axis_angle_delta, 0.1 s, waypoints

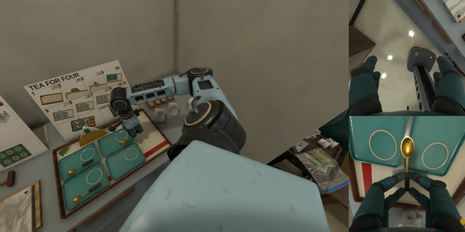R 409 -322 863, -1 0 -100, 95 -31 -1, 6, tips 18 -10 131, 19 12 131, -19 11 131, -19 -11 131. L 347 330 1032, 0 0 -100, 22 -98 0, 112, tips 19 66 131, 19 -66 131, -19 -66 131, -19 66 131. Base. Head -67 49. Camera 83 -72 1399, 26 -60 -75, -92 -40 0

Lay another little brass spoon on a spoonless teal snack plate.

right position: 3.9 4.7 -1.6; rotation: 0.02 -0.04 -1.00 11.3; gripper: 0.0; thumb: 0.0 0.3 -0.1; index: 0.0 -0.6 -0.2; middle: 0.0 -0.6 -0.2; ring: 0.0 0.6 -0.2
left position: 0.0 0.0 0.0
base: 0.0 -0.1 0.0
head: 0.6 0.0
